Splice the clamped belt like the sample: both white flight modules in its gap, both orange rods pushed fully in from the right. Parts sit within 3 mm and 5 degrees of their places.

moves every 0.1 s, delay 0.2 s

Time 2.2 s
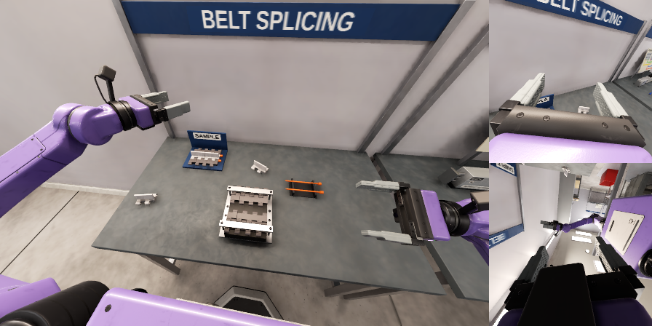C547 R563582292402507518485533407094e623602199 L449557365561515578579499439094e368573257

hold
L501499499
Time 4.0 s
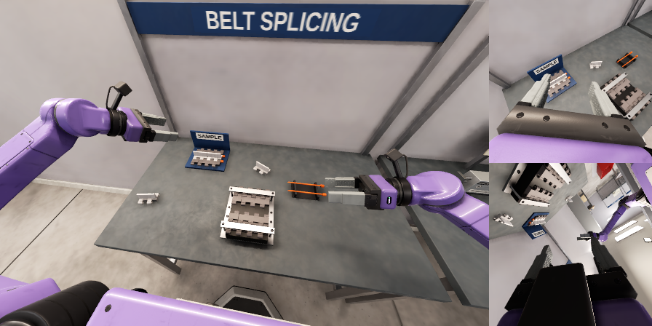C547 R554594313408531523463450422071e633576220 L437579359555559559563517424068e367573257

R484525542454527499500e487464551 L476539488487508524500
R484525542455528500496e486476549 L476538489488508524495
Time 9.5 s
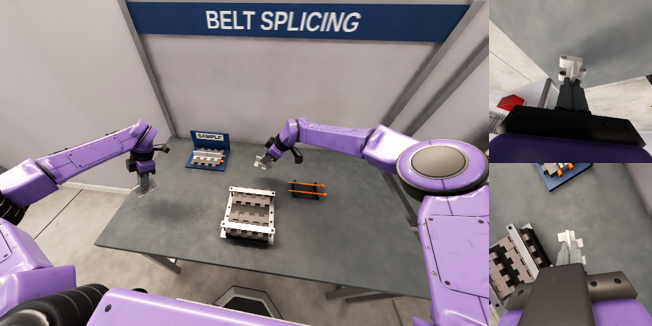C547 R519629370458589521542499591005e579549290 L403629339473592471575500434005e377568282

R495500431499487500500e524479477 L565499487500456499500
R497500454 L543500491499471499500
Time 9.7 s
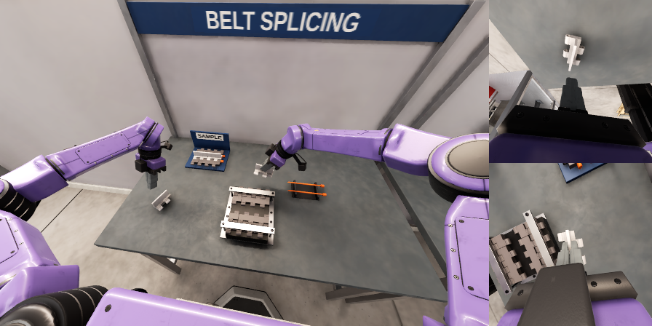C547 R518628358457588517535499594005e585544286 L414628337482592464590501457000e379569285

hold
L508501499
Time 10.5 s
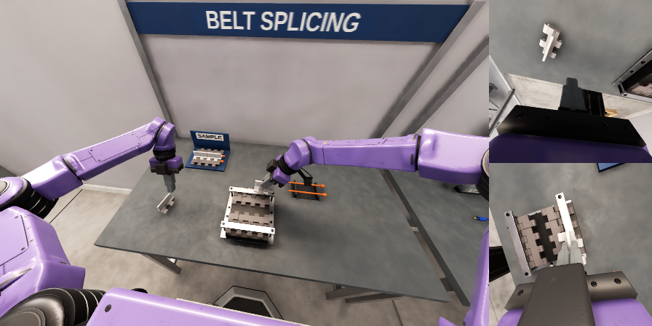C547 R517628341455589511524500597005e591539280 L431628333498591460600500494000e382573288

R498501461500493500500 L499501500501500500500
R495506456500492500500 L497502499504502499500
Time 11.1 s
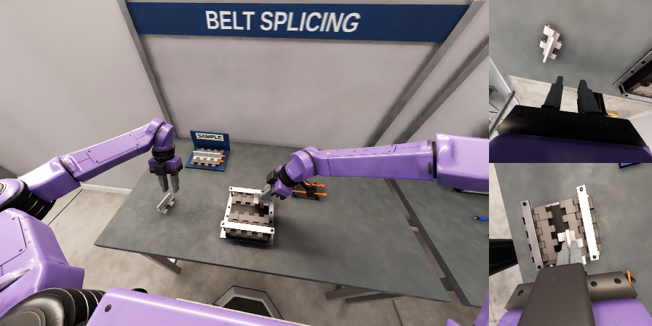C547 R515630327454589508516499599005e594536277 L430629333498593463600499493030e380573287

R496509498 L480512498524510494500
R498505499 L481511497525510494500
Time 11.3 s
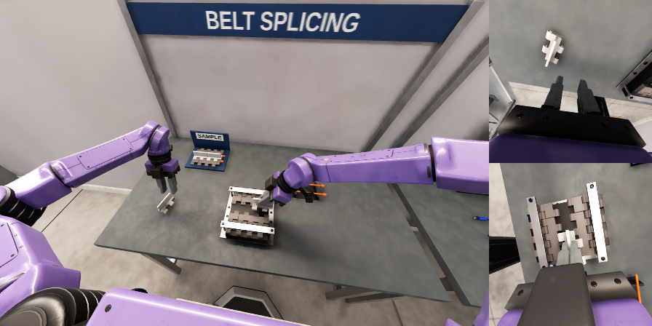C547 R514632324454589507514499599005e593536277 L427630333498596472599498489033e377574282

L481510497525510494500
L481510497525510494500
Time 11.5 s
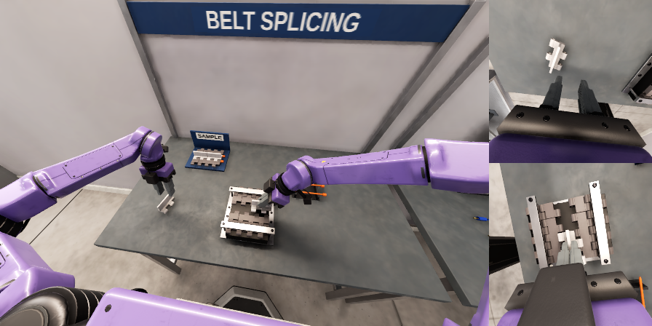C547 R513634323454589506513500599005e593537278 L424633333500599485599497483033e373574274

L481511498525510494503
L481512498525510494500
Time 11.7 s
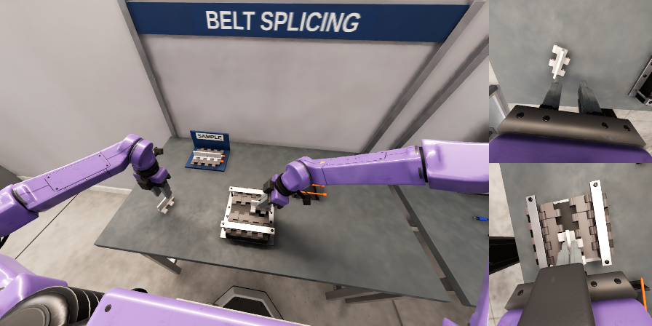C547 R513635323454589506513500599005e592537278 L421634332503600498597497477033e369575266

L483513498524510494500
L487514500520508495500
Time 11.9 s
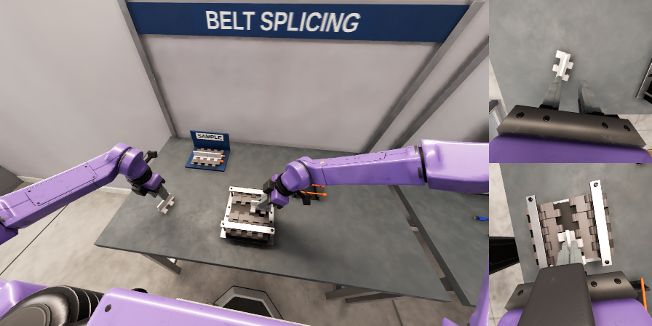C547 R513635323454589506513500599005e592537279 L418636332506599512596497472033e367575257

L492515502514505497500
L497513503508503498500
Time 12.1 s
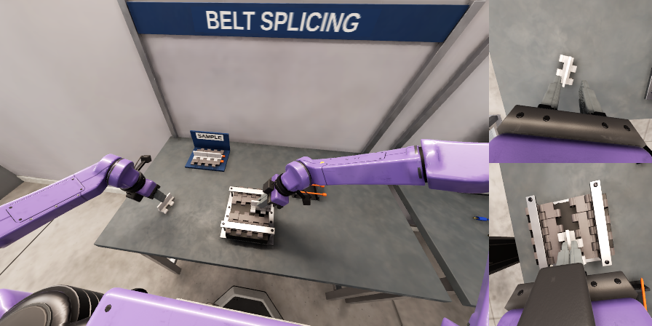C547 R513635323454589506513500599005e592537279 L415638332511596524594498466036e366575247

L499510503
hold
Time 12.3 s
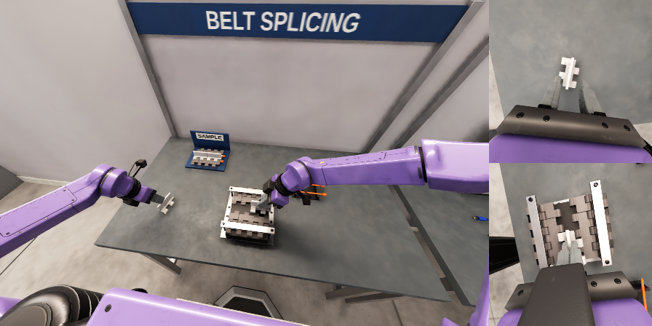C547 R513635324454589506514500599005e592537279 L413641332514594533593500462036e366575242

L500503501
hold
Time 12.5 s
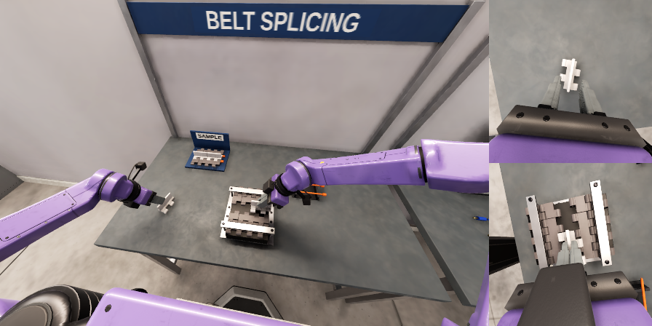C547 R513635323454589506514500599005e592537279 L413642333515592535592500461036e366575241

hold
hold
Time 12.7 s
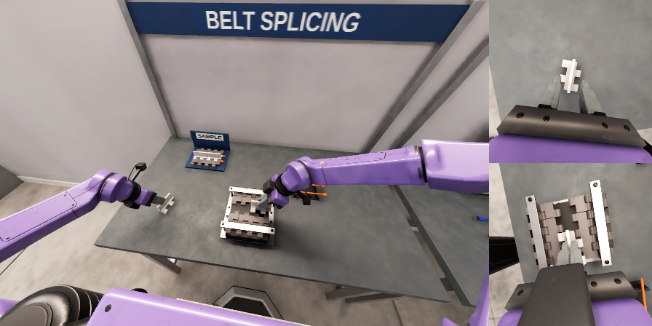C547 R513635323454589506513500599005e592537278 L413643333515592535592500461036e366575241

R498503499 L501504502
R497506498 L502509504
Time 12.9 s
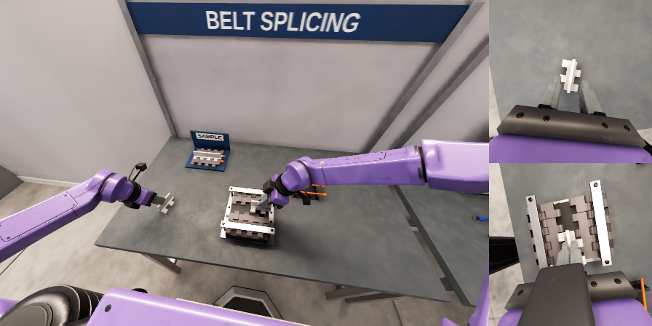C547 R513635323454589506514500599005e592537279 L413643333515592535592500461036e366575241

R497510498 L503517506
R498512499 L504522508
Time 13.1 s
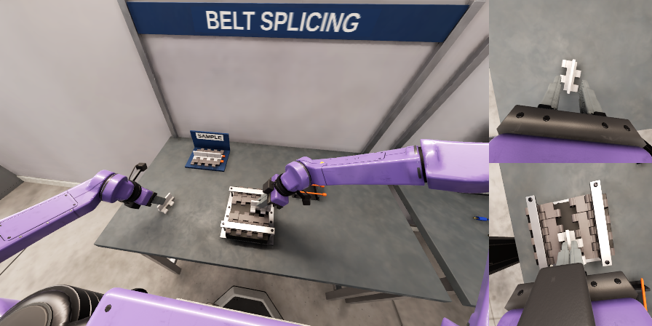C547 R513635323454589506513500599005e592537279 L413644333515592535592500461036e366575241

R499513499 L504522508
R499513500 L504518507
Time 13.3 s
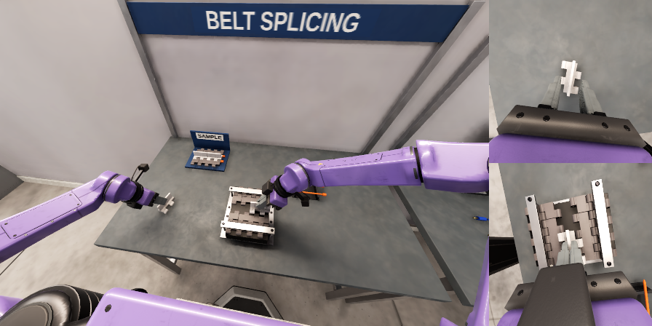C547 R512637323454589506514500599005e591537279 L414646334515592535592500461036e366575243

R500511500 L502513505
R500508500 L502508503
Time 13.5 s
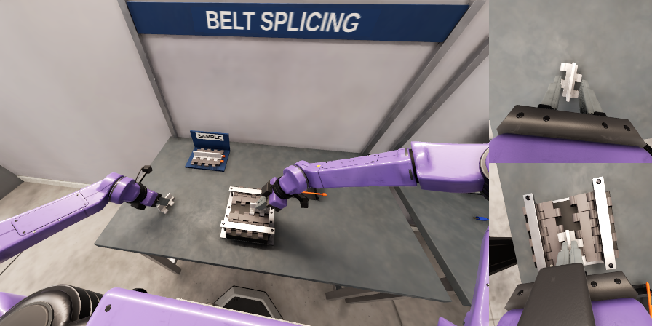C547 R512639323454589506513500599005e591538280 L414650335515592535592500461036e366575246

hold
hold
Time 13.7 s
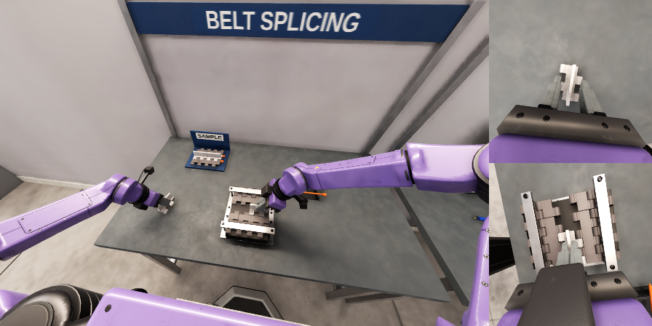C547 R512641323454589506513500599005e590539281 L415652336515592535592500461036e366576248

hold
L500500500500500500488
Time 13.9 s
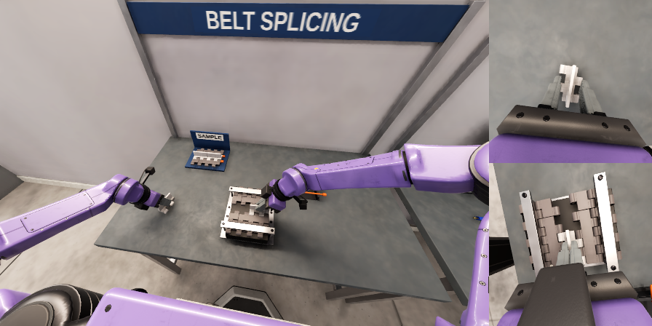C547 R512641323454589506513500599005e590540281 L415653337515592535592500461036e366576248

hold
hold
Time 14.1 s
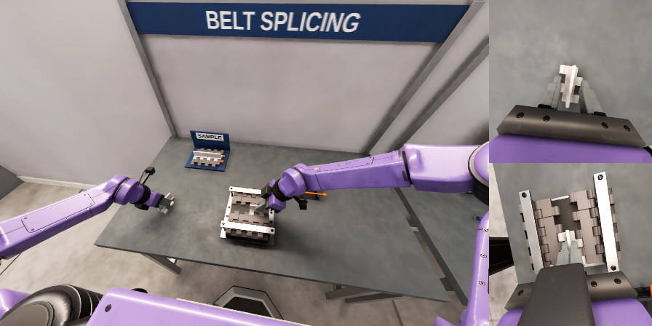C547 R512641323454589506513500599005e590540282 L415653337515592535592500461034e366576249

L500500500
L500500500500500500476
hold
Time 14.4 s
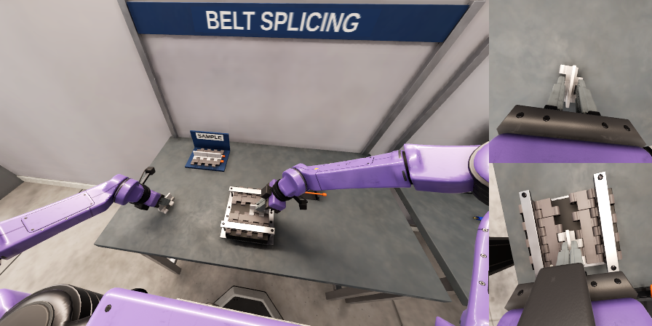C547 R512642323454589506514500599005e590540282 L415653337515592535592500461024e366576249

hold
hold
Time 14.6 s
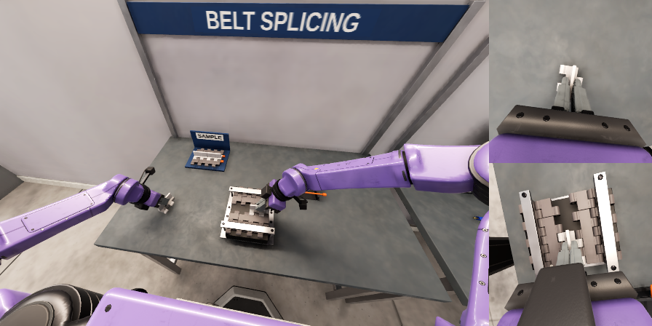C547 R512641323454589506514500599005e590540282 L415653337515592535592500461005e366576249

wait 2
R500500500501500500525 L500493500500502500500
L501485500500506500500
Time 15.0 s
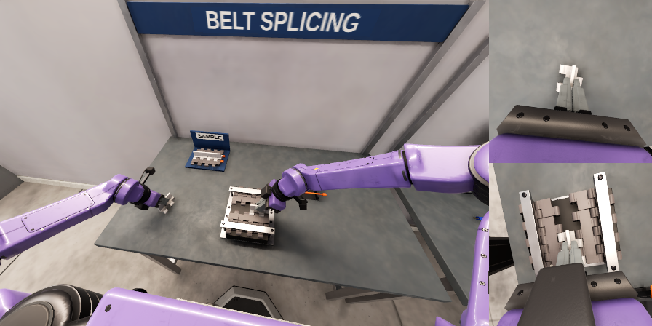C547 R512641323454589506514500599005e590540282 L415653337515592535592500461005e366576249

L501468499500511500500
R501499499 L503455499500517500500
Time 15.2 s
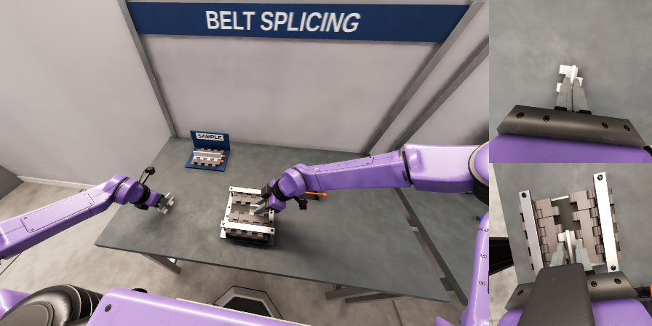C547 R512641323454589507513500599031e590540281 L415652337515592535592500460005e366576248

R503495499 L508447498500521500500
R507488499 L516447497500524500500
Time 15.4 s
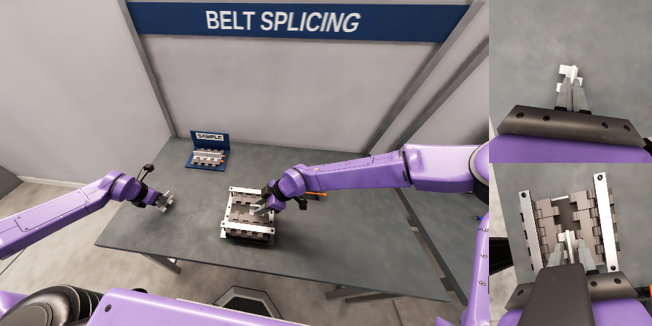C547 R512642323454589507513499599030e590540281 L415647337517592534589500455005e366576247

R515476498501498499500 L529456495500526500500
R524466499503494499500 L542468494500527500500
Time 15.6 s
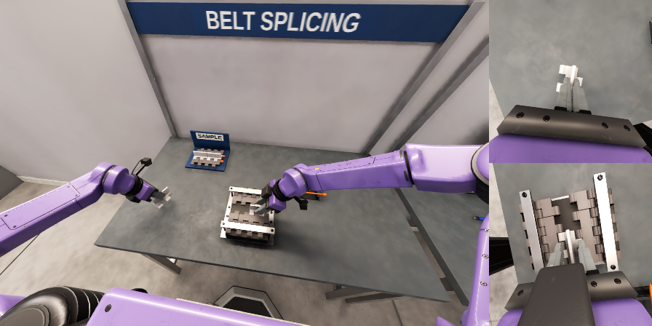C547 R512641323454589507513499599030e590539281 L416639336521592532583500445005e366575245

R533469501510482497500 L556480492500527500500
R540479504517471495500 L565490491500527500500
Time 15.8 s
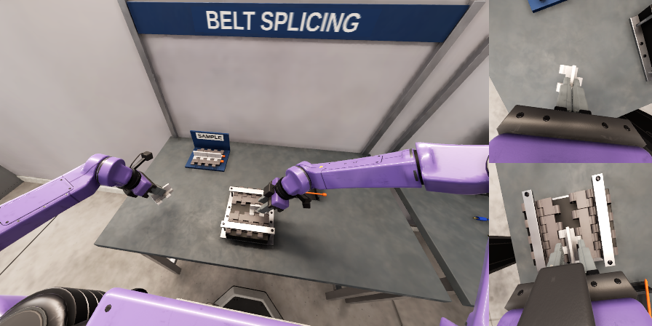C547 R515637323454589507513499599030e592538279 L421632336525592529575500434005e366575246

R542491506523462493500e530504478 L571495490500527500500
R542498508525458491500 L573499490500527499500
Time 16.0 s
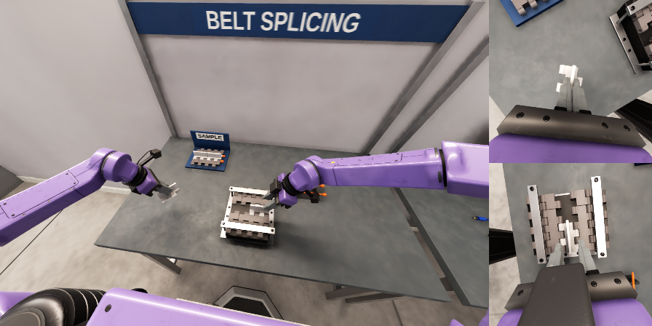C547 R520632323455589508503493600030e597536275 L429629335529592525564500423005e366575250

R541502508525457490500 L573500490500526499500
R541503508525456489500 L572500489500526499500e520500557
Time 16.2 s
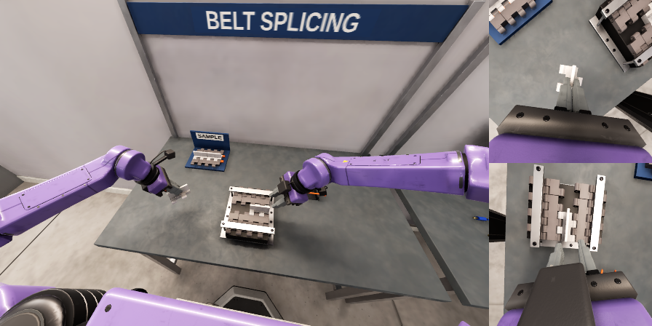C547 R526630324456589510482481596030e602537271 L440628333532593520552500415005e367575257

R541504508525456489500 L573500489500526500500e525502559
R541504508524456488500 L573500489500527500500e532502560
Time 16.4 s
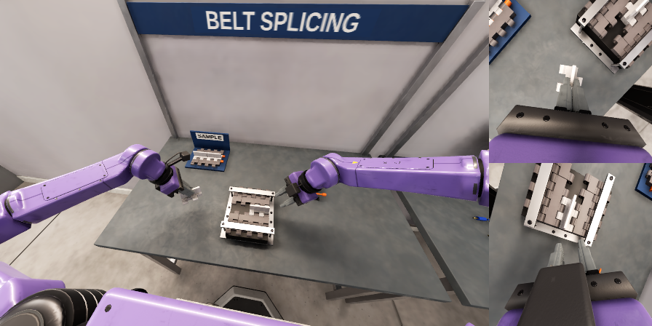C547 R533631325459590512459470586030e606538268 L452629332535592515539500408005e369574265

R541504508524456488500 L574499489500527499500e539502559
R541504509523456487500 L573500489500526499500e543503557
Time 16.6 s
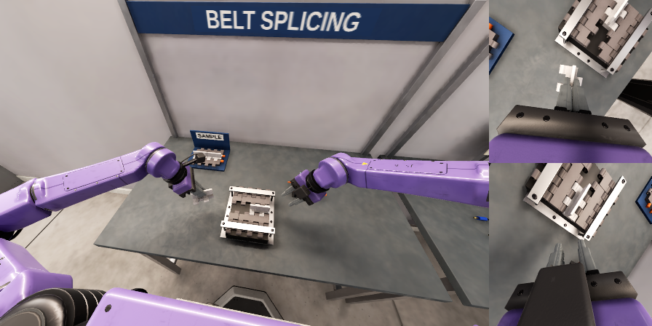C547 R539631327461591515438462569030e610540265 L463628330536593510526500403005e373573274

R541504508523455486500 L568503489500525499500e546504552
R541504508522455486500 L561507490500522499500e544505544
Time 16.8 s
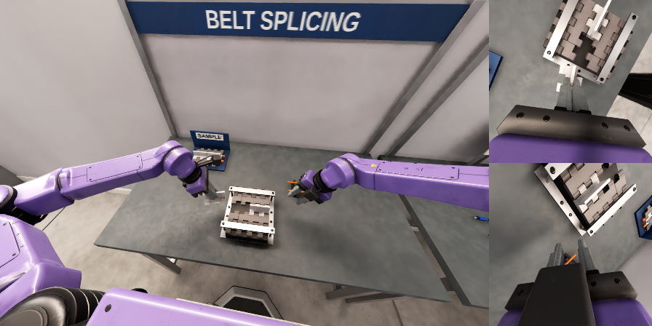C547 R546632328463591518422459547030e613542262 L475628328537593504511500401005e378574284

R541503508521455485500 L544512493500516499500e533506530
R541503508521456484500 L526517496e520506517
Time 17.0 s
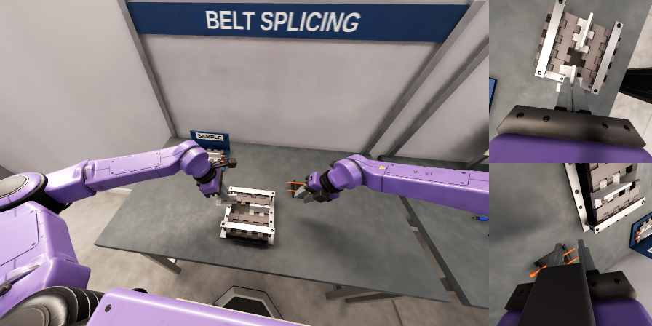C547 R552632329465591520410461521030e617544259 L485629327538593499497500400005e385575293

R540503508520456483500 L511516498
R539503508520455483500 L503512500
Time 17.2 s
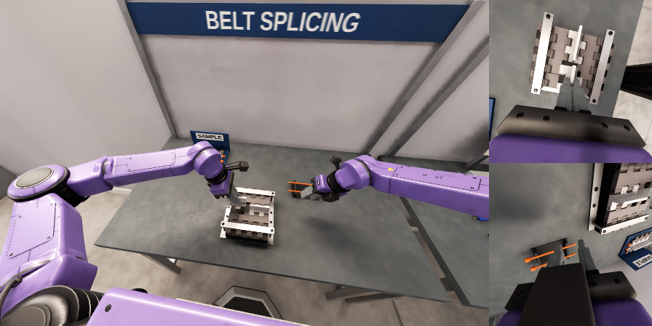C547 R558633331467592523406467494030e619546256 L492631325538592495488500401005e392576299

R540503508519455482500 L500507500
R541504508519455482500
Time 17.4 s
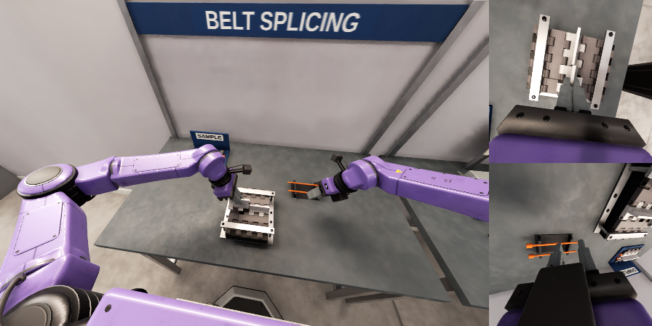C547 R565634332469592525408478468030e621548254 L494634325538592495487500401005e394576301

R542504509518455481500
R541505509517455481500 L500500500
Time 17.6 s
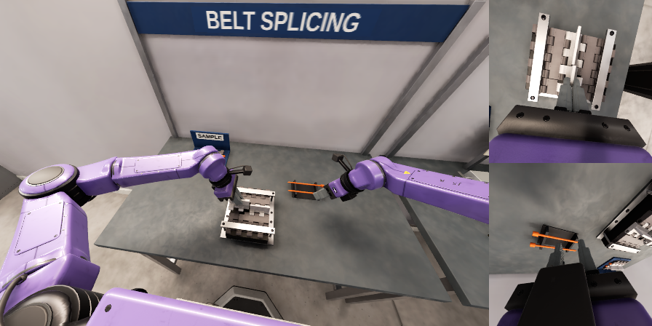C547 R571634333472592528417491445030e623549251 L494635325538592495487500401005e394577301

R540507510517455480500
R537511511516457480500
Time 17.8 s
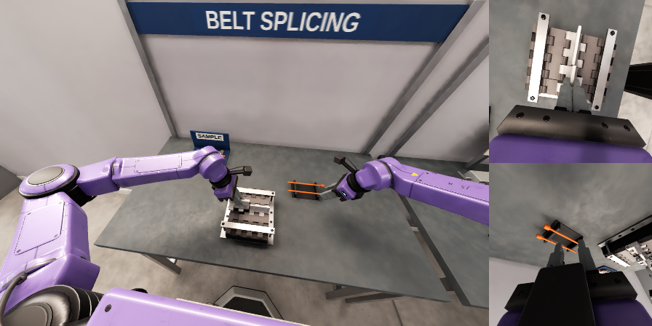C547 R578635335474592530433505426030e625551249 L494635325538592495487500401005e394577301

R530520513513463482500
R521527515510471486500
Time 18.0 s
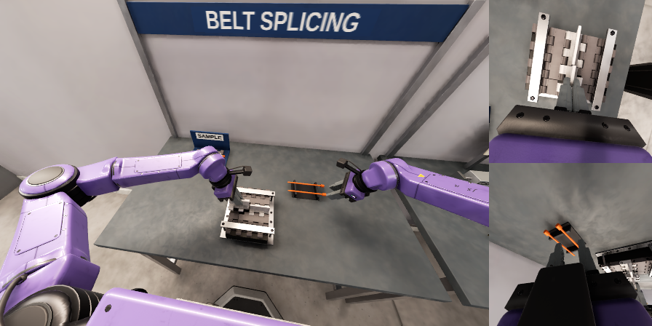C547 R584636336476591533454519413030e626553247 L494635325538592495487500401005e394577301

R510528514506482491500
R503524511
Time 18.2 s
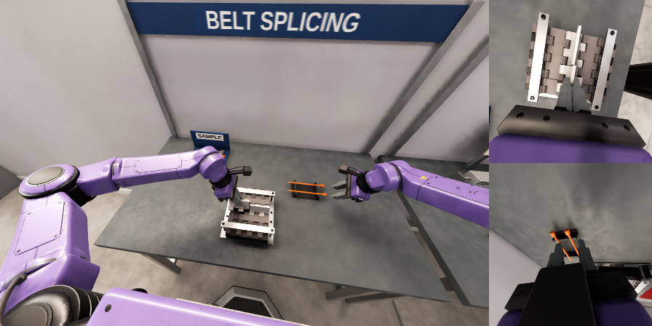C547 R589639338478591535474529408030e627555247 L494635325538592495487500401005e394577301

R499517507502496498500
R498510504
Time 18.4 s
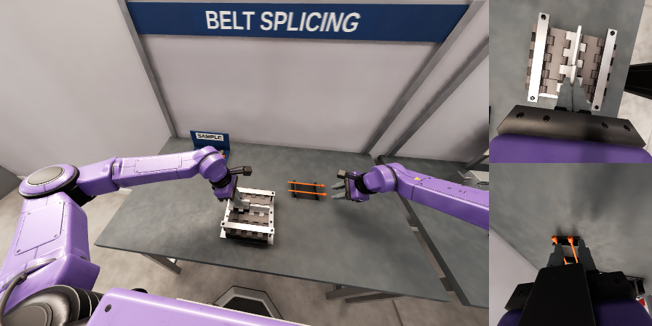C547 R590643341479591535485532407030e626556249 L494635325538592495487500401005e394577301

R499505502
hold
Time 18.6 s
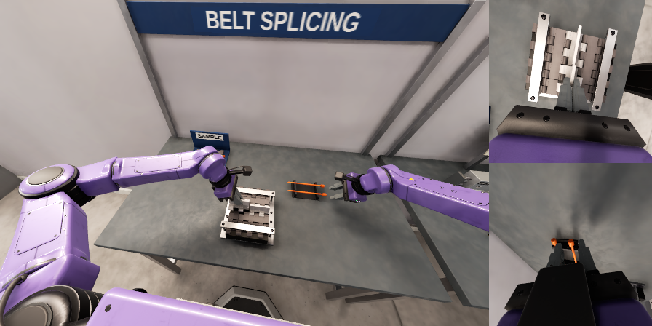C547 R590646342479591535487533407030e626557251 L494635325538592495487500401005e394577301

hold
hold
